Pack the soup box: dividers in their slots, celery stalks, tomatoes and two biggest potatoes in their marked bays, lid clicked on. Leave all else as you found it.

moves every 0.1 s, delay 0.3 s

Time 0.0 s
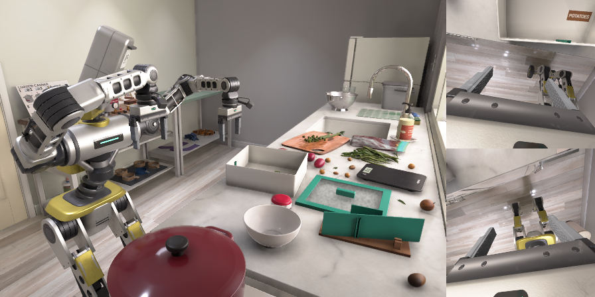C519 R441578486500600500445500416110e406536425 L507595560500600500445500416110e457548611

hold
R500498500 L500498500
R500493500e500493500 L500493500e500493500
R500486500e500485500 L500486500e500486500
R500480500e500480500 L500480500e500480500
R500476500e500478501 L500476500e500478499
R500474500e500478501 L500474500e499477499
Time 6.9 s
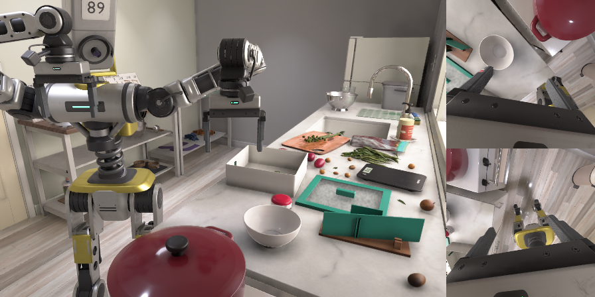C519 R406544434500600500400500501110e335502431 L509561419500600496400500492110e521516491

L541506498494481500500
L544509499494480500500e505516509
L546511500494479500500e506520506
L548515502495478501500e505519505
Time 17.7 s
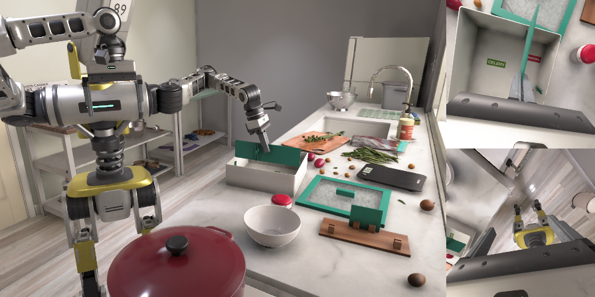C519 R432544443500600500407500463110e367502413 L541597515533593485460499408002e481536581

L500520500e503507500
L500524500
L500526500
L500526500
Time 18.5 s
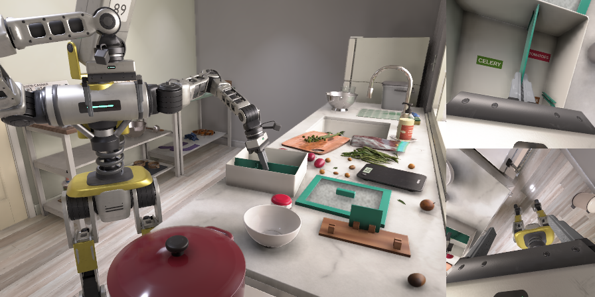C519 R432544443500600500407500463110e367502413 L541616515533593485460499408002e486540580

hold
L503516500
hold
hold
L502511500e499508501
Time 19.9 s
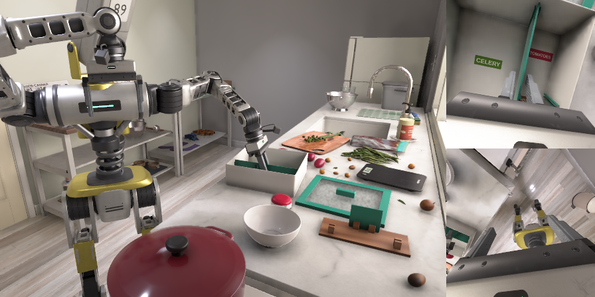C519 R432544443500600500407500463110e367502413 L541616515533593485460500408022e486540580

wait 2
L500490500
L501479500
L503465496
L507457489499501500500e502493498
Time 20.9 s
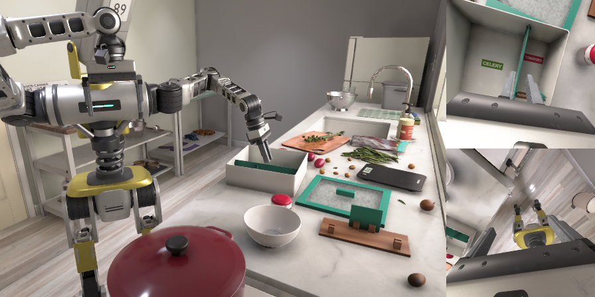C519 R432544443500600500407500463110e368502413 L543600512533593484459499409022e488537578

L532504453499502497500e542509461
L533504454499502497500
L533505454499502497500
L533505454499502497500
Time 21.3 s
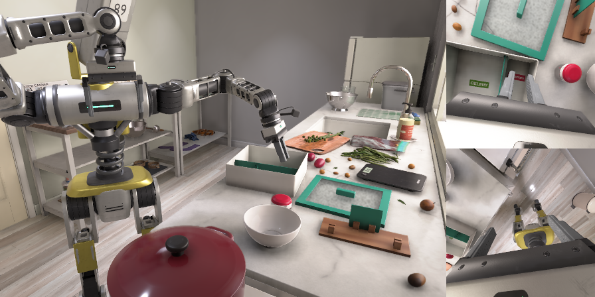C519 R432544443500600500407500463110e367502413 L557598492535592482457499410025e507540564

L533504454499502497500
L534504454499502497500
L534505454499502497500
L533505454499502497500
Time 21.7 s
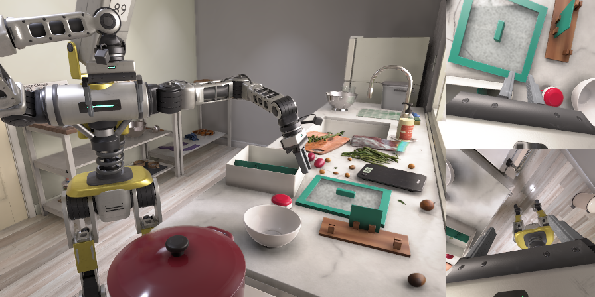C519 R432544443500600500407500463110e367502413 L572599472538590480454500411025e520544545

L533504454499502497500
L532504457499502497500
L525503466e502504455
L518502476499501498500
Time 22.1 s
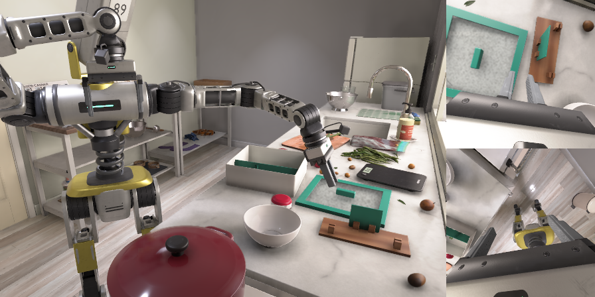C519 R432544443500600500407500463110e367502413 L586601452540589478451500413025e527549523

L512500485
L507500492
L504500497
hold
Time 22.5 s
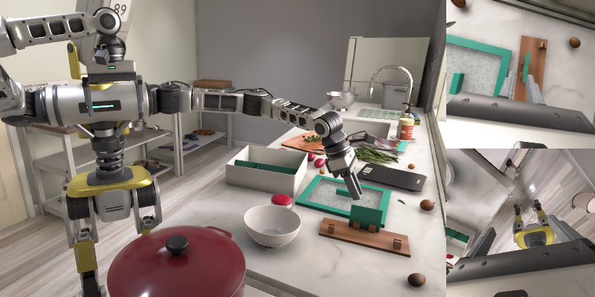C519 R432544443500600500407500463110e367502413 L596602439541588476450500414025e527550507

hold
hold
L499502499501498501500
L499505497502496502500
L501511494502494503500
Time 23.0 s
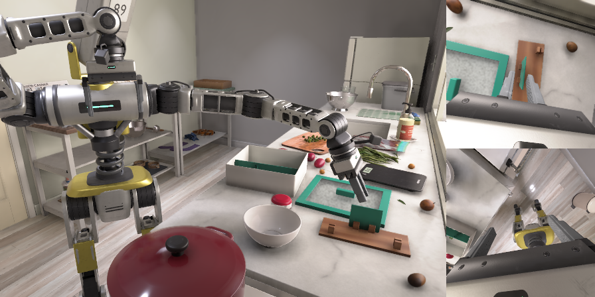C519 R432544443500600500407500463110e368502413 L597602437542588476450500414025e527550505

L503518493502493504500
L505522493502495503500
L507521495
L506515497500500500500
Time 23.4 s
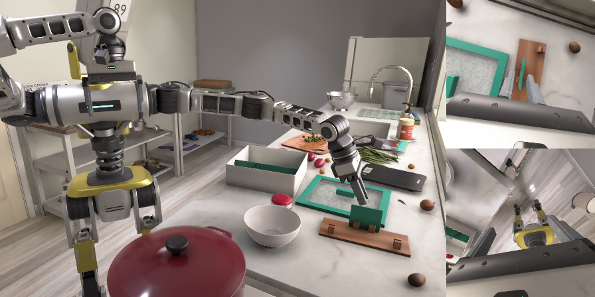C519 R432544443500600500407500463110e368502413 L598606436540590481456500410025e526552497

L504508499
L502503499
hold
L500500500
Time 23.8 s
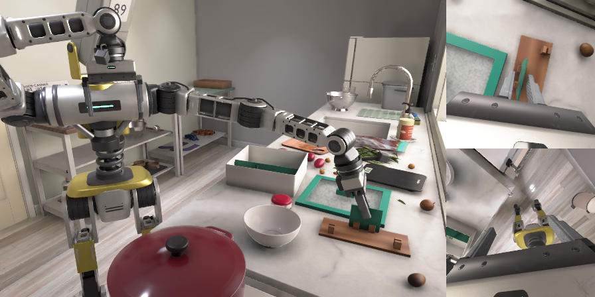C519 R432544443500600500407500463110e368502413 L600614434538591483458500409025e523555488

L500500501500500500475
hold
hold
hold
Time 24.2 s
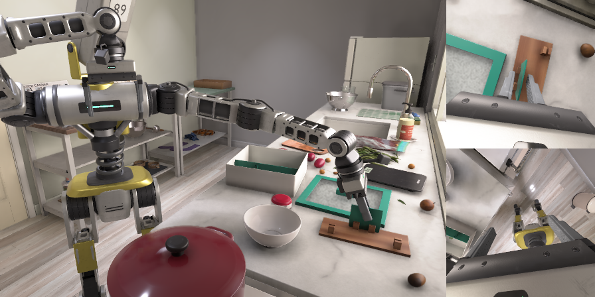C519 R432544443500600500407500463110e368502413 L600614433539591483458500409025e523555488

hold
hold
L500490500
L499479500
L495465504500503500500
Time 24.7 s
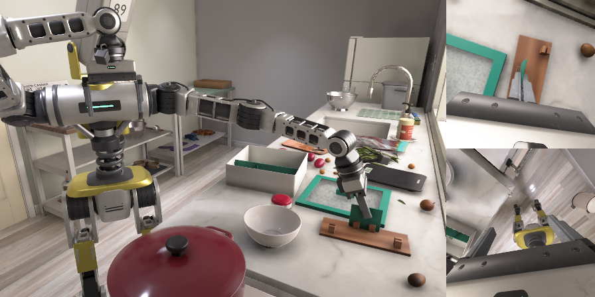C519 R432544443500600500407500463110e368502413 L600614434539591483458500409002e523555488

L491455510500506500500
L483456518500511500500
L475466525500516500500
L471479530500518501500
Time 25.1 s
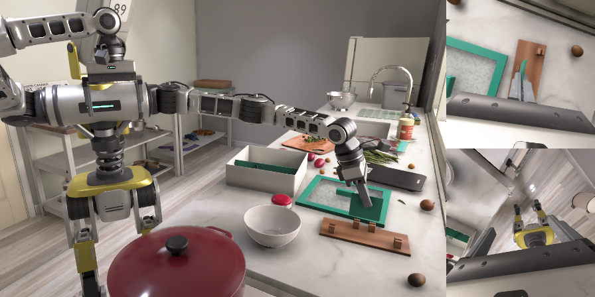C519 R432544443500600500407500463110e367502413 L598600436538591481454501411002e526550497

L470489531500519501500
L469496531500520501500
L468500531500520501500
L468501531500519501500
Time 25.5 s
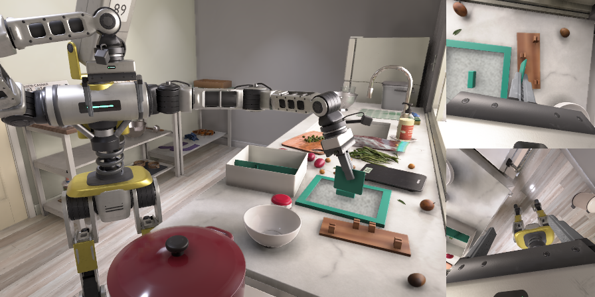C519 R432544443500600500407500463110e367502413 L586590448532590472433501425002e527547522

L469500531500519501500
L469501531500520501500e484497540
L469501532500520501500e482499538
L469501532500520501500e480499535
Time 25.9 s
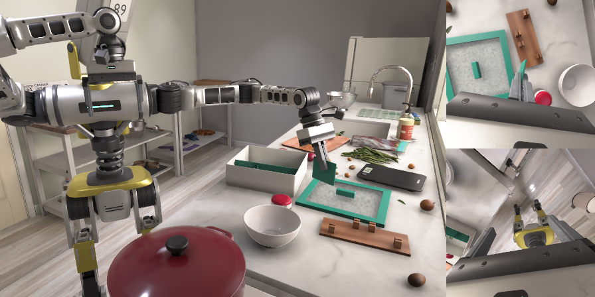C519 R432544443500600500407500463110e367502413 L573589461523590464415501447002e522544542

L469501532500519501500e479499532
L469501532500519500500
L469500532500520500500
L469500532501520501500
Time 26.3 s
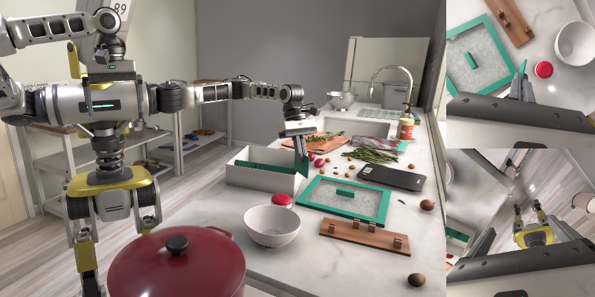C519 R432544443500600500407500463110e368502413 L559589475511591459403500474002e513544558

L469500532501519501500
L469500532500519501500e474505523
L469500533500519501500e473507522
L469500533500519500500e472505520
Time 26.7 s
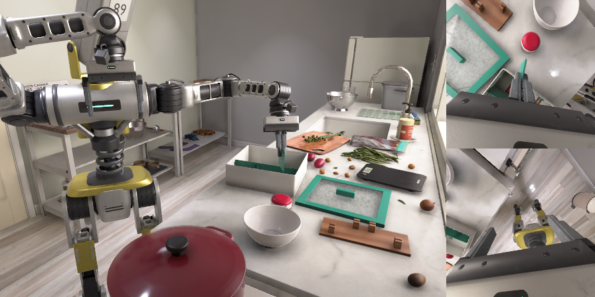C519 R432544443500600500407500463110e368502413 L547589487501591458400501500002e505544567

L470501532500518500500e473503517
L476504525500515500500e478503512
L484508517500511500500e486504507
L493509509e492503504
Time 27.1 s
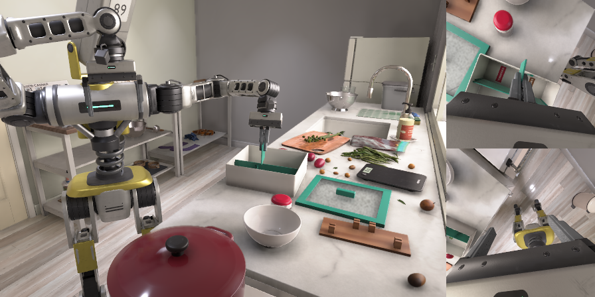C519 R432544443500600500407500463110e368502413 L531590503487591460405501531002e489546578

L498507503501501501500e497502502
hold
L500501500
hold
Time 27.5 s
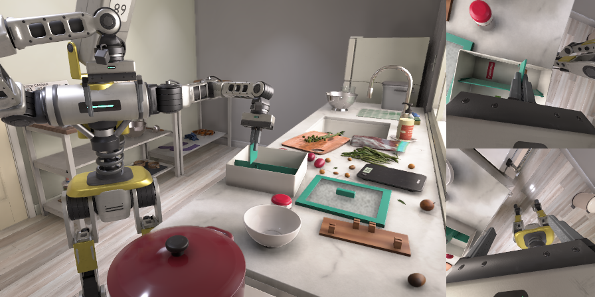C519 R432544443500600500407500463110e368502413 L527593508483591461408500540002e485548580

hold
L501506500499500500500
L501512500
L500516500499500499500
L500517500
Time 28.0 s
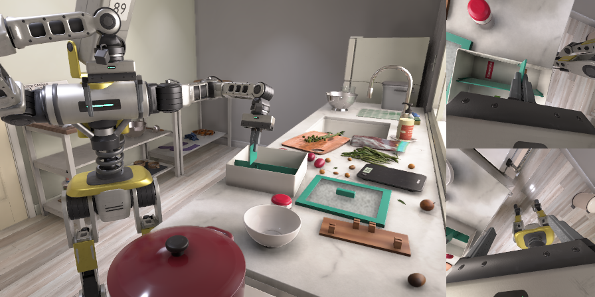C519 R432544443500600500407500463110e367502413 L527593508483591461408500540002e485548580

L500517500
L500516500
L500520501
L500524501
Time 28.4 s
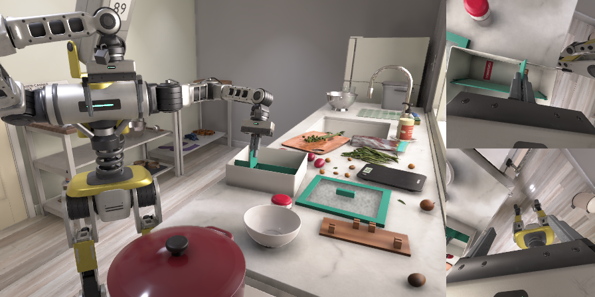C519 R432544443500600500407500463110e367502413 L527600508484590460408501540002e484549580

L501525500
L501525500e503508498
L500522499
L499518498500500500500
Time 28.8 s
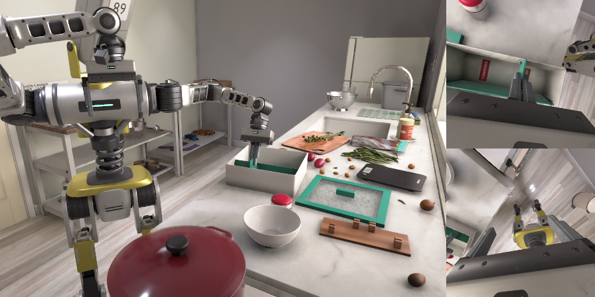C519 R432544443500600500407500463110e367502413 L527609508484590460408501540002e485550580

L499513499
L499515498
hold
hold
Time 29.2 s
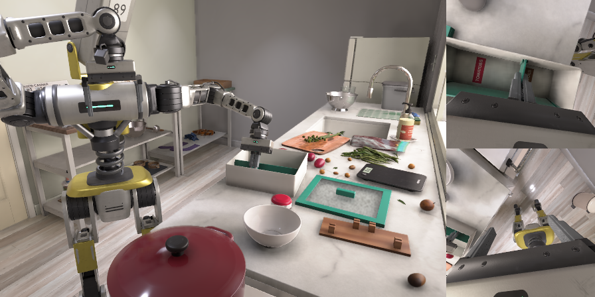C519 R431544443500600500407500463110e368502413 L527615508484590460408502540002e486552579

hold
L500511499
L500507500
L500505501
L500503501500500501520
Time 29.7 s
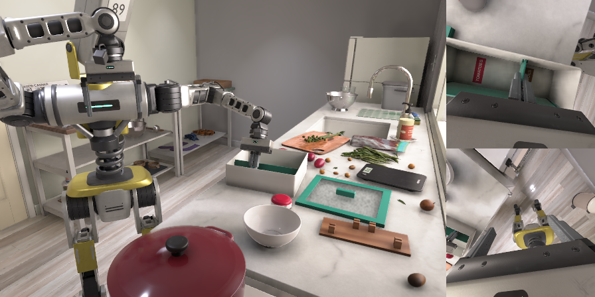C519 R431544443500600500407500463110e367502413 L527615508484590460408501540002e486552579

hold
hold
hold
L500498500
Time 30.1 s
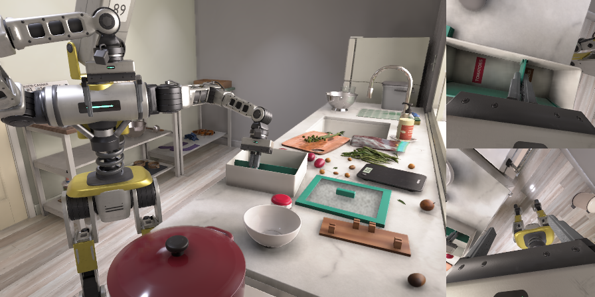C519 R432544443500600500407500463110e367502413 L527616508483590461408500540022e486552579

hold
hold
hold
L500491500
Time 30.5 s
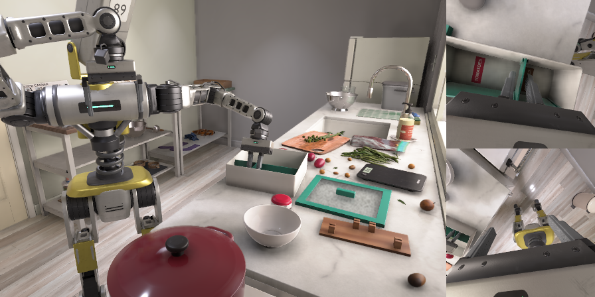C519 R432544443500600500407500463110e368502413 L527616508483590461408500540022e486552579

L500479500
L500464500e497494502
L499453500e497493502
L499447500e499492501
L500446499e502490500
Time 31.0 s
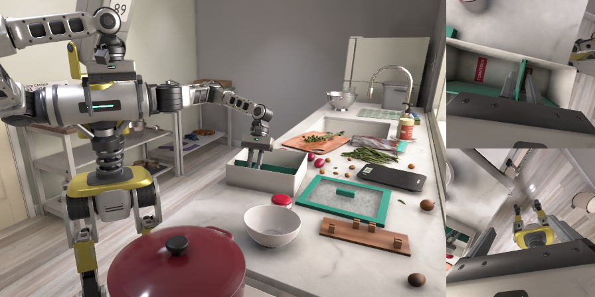C519 R432544443500600500407500463110e368502413 L527609508483590461408500540022e485550580

Re500500499 L500449499e505491498
L500455499
L500468499
L500482499
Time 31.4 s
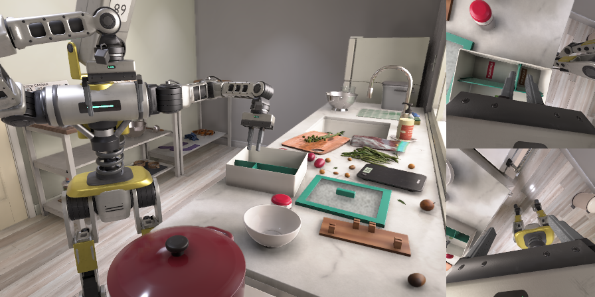C519 R432544443500600500407500463110e368502413 L527586508483590461408501540022e485546580

L499492500
L500498500
hold
hold
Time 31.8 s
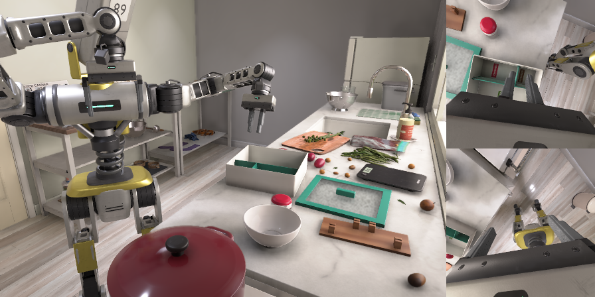C519 R432544443500600500407500463110e368502413 L527574508483590461408500540022e487544579

hold
B500500495
B500500486
B500500476
B500500467
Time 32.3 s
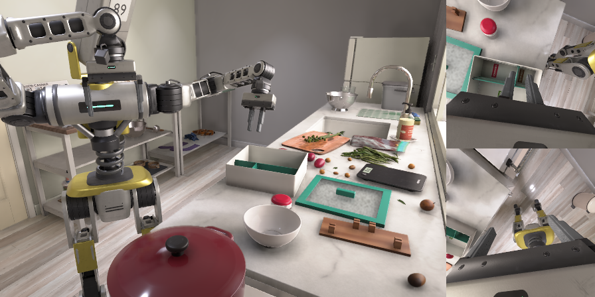C519 R432544443500600500407500463110e367502413 L527574508483590461409500540022e488544578

L500500499 B500500458
B500500450
R499500500 B500500443
B500500436
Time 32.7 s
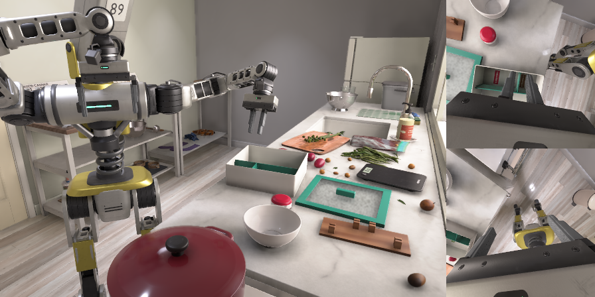C519 R427544440500600500404500471110e359502416 L527574497480590462412500548022e495544569

L499500500 B500500430
L499500499 B500500426
B500500423
B500500421
